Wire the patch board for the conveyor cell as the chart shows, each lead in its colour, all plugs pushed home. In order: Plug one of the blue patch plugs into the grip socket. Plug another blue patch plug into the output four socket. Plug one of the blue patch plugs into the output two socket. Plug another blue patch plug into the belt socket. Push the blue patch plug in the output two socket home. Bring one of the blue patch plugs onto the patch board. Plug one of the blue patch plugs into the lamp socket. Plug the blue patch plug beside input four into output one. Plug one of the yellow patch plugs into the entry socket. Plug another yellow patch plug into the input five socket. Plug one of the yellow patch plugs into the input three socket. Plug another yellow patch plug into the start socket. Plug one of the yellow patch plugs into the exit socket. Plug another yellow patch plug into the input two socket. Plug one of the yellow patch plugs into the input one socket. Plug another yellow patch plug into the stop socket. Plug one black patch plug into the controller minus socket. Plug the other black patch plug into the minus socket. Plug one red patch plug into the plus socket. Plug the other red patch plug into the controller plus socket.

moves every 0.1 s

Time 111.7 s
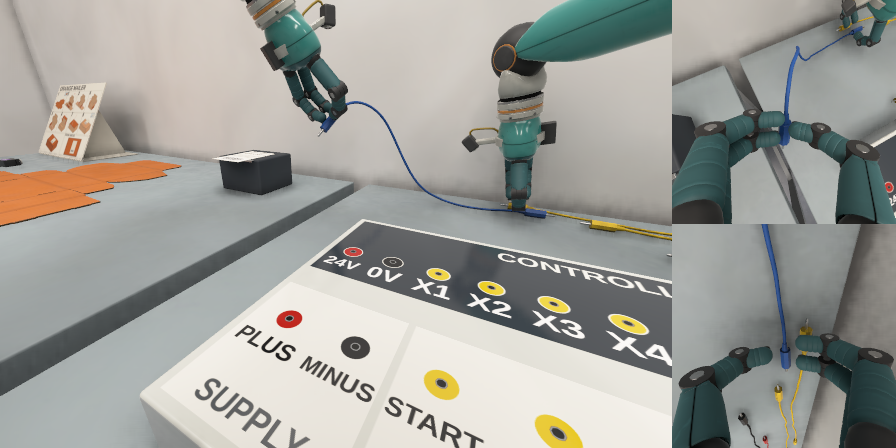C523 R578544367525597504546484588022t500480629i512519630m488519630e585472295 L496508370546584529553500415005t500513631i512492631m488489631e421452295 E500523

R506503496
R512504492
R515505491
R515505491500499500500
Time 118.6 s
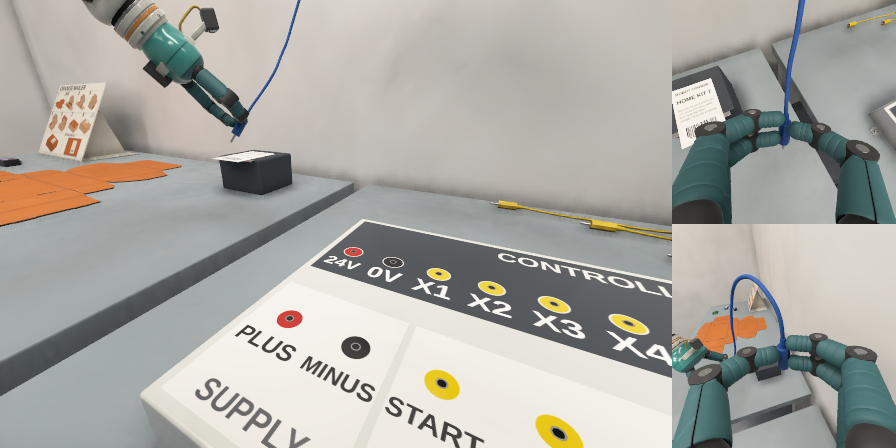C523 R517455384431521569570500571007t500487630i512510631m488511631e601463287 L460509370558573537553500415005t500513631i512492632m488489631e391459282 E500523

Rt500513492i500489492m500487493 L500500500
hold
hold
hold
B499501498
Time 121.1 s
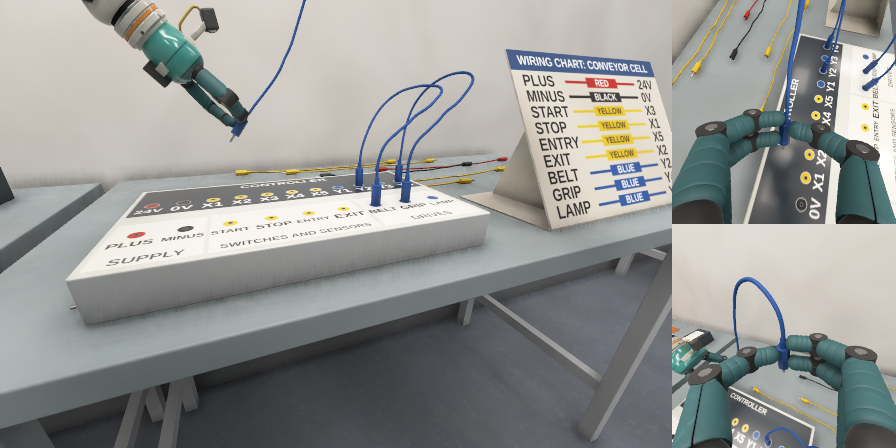C523 R517454384431520569571500571007t500487630i512510631m488511631e601464287 L460509370558573537553500415005t500513630i512492632m488489631e391459282 E500523

B480517456
B483514464
B487510473
B492506482
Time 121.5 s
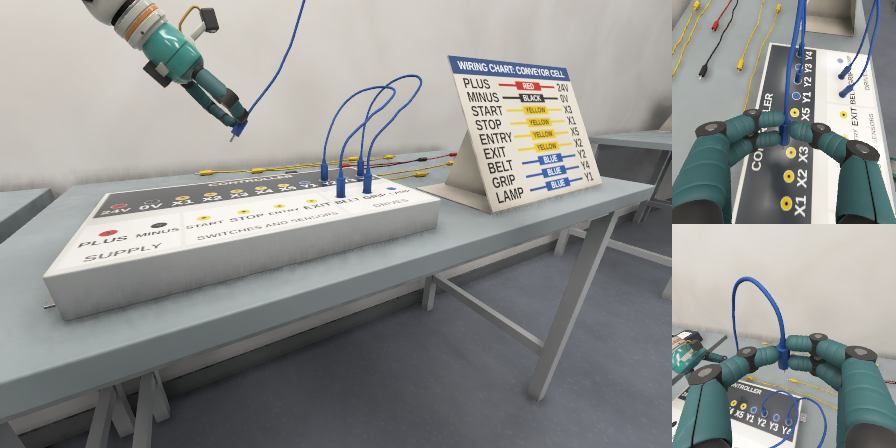C523 R517454384431520569571500571007t500487630i512510631m488511631e601464287 L460509370558573537553500415005t500513630i512492632m488489631e391459282 E500523

B497503491
hold
hold
hold
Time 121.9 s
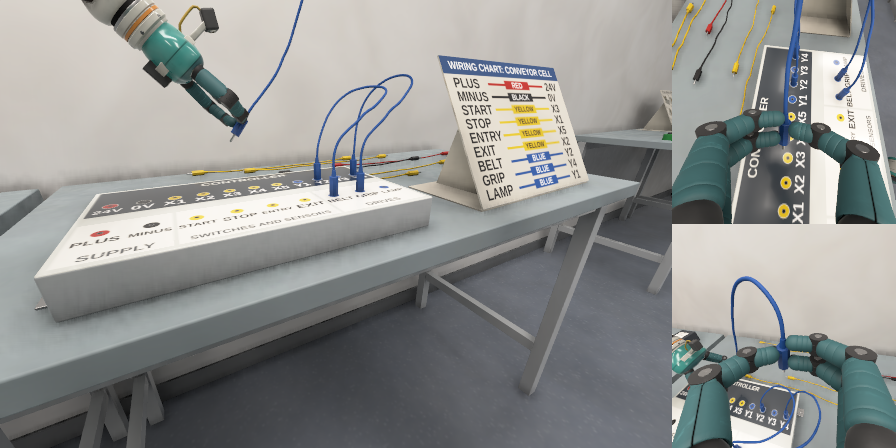C523 R517455384431521569571500571007t500487630i512510631m488511631e601464287 L460509370558573537553500415005t500513630i512492632m488489631e391459282 E500523

hold
hold
hold
Li500513492
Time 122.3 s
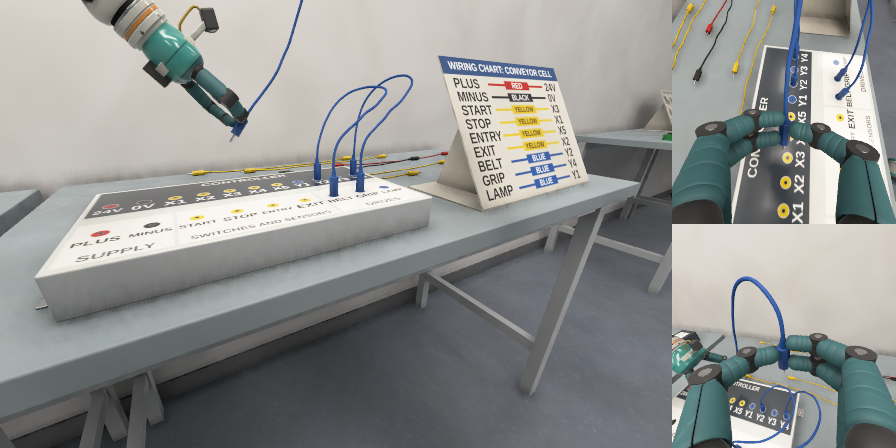C523 R517455384431521569571500571007t500487630i512510631m488511631e601464287 L460509370558573537553500415005t500513630i512492632m488489631e391459282 E500523

R500502499 L499500500500499500500
R501513496 L492502501502496497500
R502526493500500499500 L485504502504492495500
R501536490 L480506502506488493500
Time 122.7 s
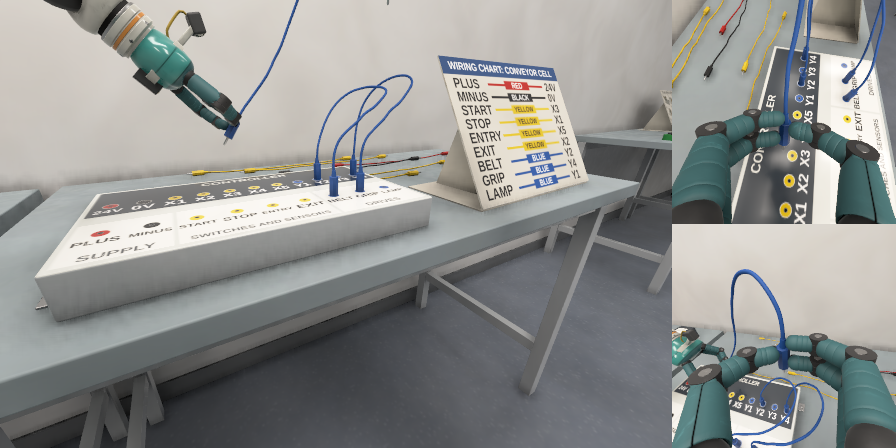C523 R517462382431521569571499571007t500487630i512510631m488511631e603466286 L455510371558568545561501421005t500513630i512492632m488489631e387460279 E500523

R502542488500501499500t500512493i500488491m500487492 L480507503508487491500
R502545487 L489508503509489490500t500480486i500518487m500516491
R502544487499500499500e510516492 L502508503510492489500t500491497i500512492m500508499
R502545488499500498500e509519491 L516507503510496489500
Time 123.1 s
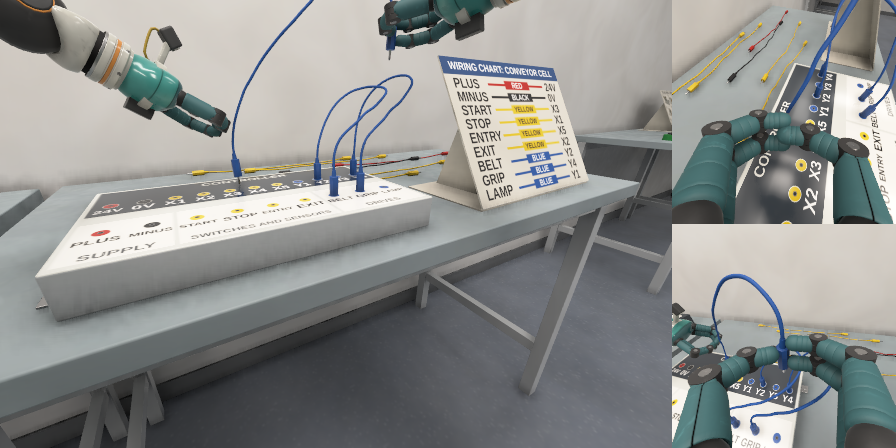C523 R518482376432523569571499570007t500487630i512510631m488511631e608473282 L453513372559552562572501431000t500502623i512498629m488500626e381463274 E500523

R502545488e507526491 L526507503511501489500t500490496i500512492m500509497
R501543488500501499500e505530491 L532506504511506489500t500489494i500513490m500510495
R501543488 L532507504510509489500i500514490
R502542488500500499500 L529505504509511490500m500511495
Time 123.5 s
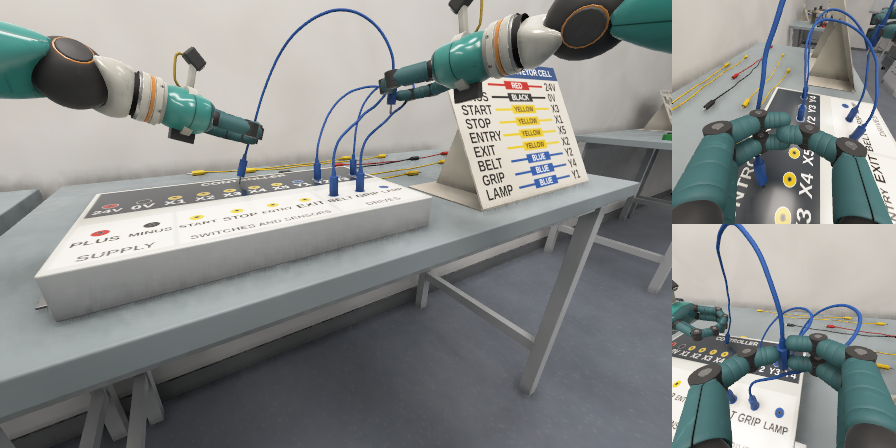C523 R519501370433524570572497570007t500487630i512510631m488511631e611486278 L467516374572532561565500424000t500501624i512498630m488500627e383483275 E500523

R502544488500500499500t500514491i500489493m500487493 L526506505508512491500t500489493
R500541491500501499500 L523509505506511492500m500511494
R497538496 L520512506504508494500i500515489
R494529502 L516512506503505496500t500498501i500504496m500501500
